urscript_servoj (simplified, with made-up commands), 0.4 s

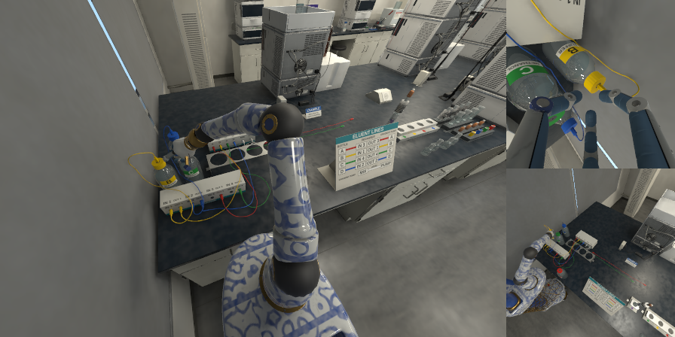R joints 18 40 44 96 31 19 -78, 636 273 268, 40 66 -64, 30 56 77, 31, tips 0 -23 147, 20 12 147, -20 12 147. Torso joints 574. Base. Camera 14 123 796, 62 -23 -75, -35 -94 0
servoj([0.3179, 0.6990, 0.7654, 1.6703, 0.5375, 0.3395, -1.3633])
rq_move(200)
set_thumb([0.000, -0.023, 0.147])
set_index([0.020, 0.012, 0.147])
set_middle([-0.020, 0.012, 0.147])
set_torso([0.574])
set_base([0.000, 0.000, 0.0000])

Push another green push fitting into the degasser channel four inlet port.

servoj([0.4647, 0.5018, 0.7749, 1.7844, 0.5210, 0.4011, -1.3695])
rq_move(201)
set_thumb([0.000, -0.024, 0.147])
set_index([0.020, 0.011, 0.147])
set_base([0.000, 0.000, 0.0001])
